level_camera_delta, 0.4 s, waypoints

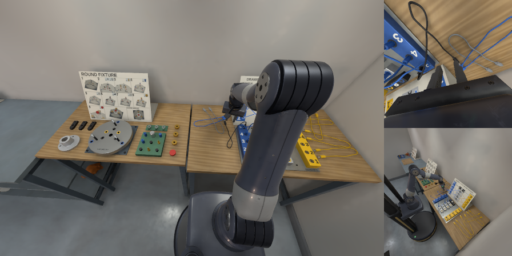R 225 563 522, 7 98 17, -94 1 34, 30. Base. Camera 662, 0 78 63, 100 0 0

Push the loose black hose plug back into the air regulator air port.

R489514523531488491500 B500500500
